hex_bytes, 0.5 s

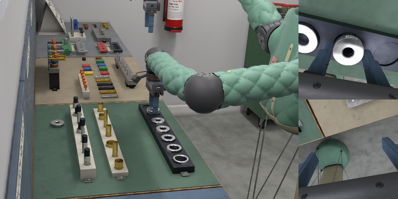R 18 432 2036, 0 100 0, -14 0 99, 110. L 48 686 1685, 0 100 0, -22 0 97, 51. Base. Camera 737, 2 36 93, 100 -5 0

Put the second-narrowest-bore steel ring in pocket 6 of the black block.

8017FF8008008008000007F17FA825800800800A10800800800
